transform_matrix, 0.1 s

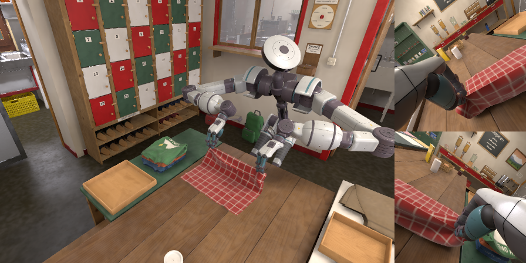R 668 -112 147, 25 0 -97, 97 -1 25, 0, tips 20 46 154, 29 61 154, 6 60 155. L 669 212 147, 25 0 -97, -97 0 -25, 0, tips 20 -47 153, 31 -63 155, 6 -57 153. Base. Camera 1568 564 902, -64 -57 -51, -67 74 2
right matrix: 0.006 0.967 0.255 0.668 1.000 -0.006 -0.001 -0.112 0.000 0.255 -0.967 0.147; gripper: 0.000; thumb: 0.020 0.046 0.154; index: 0.029 0.061 0.154; middle: 0.006 0.060 0.155
left matrix: 0.000 -0.968 0.250 0.669 -1.000 -0.001 -0.001 0.212 0.002 -0.250 -0.968 0.147; gripper: 0.000; thumb: 0.020 -0.047 0.153; index: 0.031 -0.063 0.155; middle: 0.006 -0.057 0.153
base: 0.000 0.000 0.000

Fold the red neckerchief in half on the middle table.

right matrix: 0.006 0.964 0.267 0.674 1.000 -0.005 -0.003 -0.113 -0.002 0.267 -0.964 0.134; thumb: 0.023 0.065 0.148; index: 0.029 0.051 0.151; middle: 0.006 0.056 0.152
left matrix: 0.001 -0.964 0.264 0.674 -1.000 0.000 0.001 0.211 -0.001 -0.264 -0.964 0.134; thumb: 0.022 -0.062 0.149; index: 0.029 -0.052 0.151; middle: 0.007 -0.056 0.152
